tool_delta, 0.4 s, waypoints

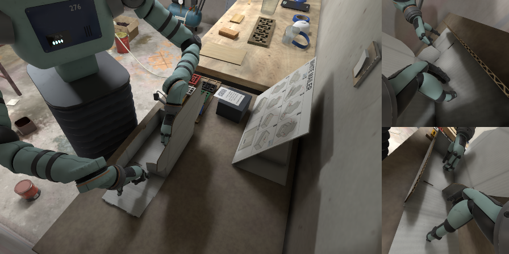R -142 642 315, -3 100 -2, 79 4 61, 61, tips 13 -10 103, 13 89 104, 5 37 62. L -49 650 504, 6 100 -1, 21 0 98, 27, tips 13 -18 105, 17 -56 105, 4 -61 105. Base. Camera 665, 4 75 66, 100 -6 0

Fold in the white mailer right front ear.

R513434493499499487500t501500500i500500500m500500500 L500500510501500500486t505495500i500496501m500500500
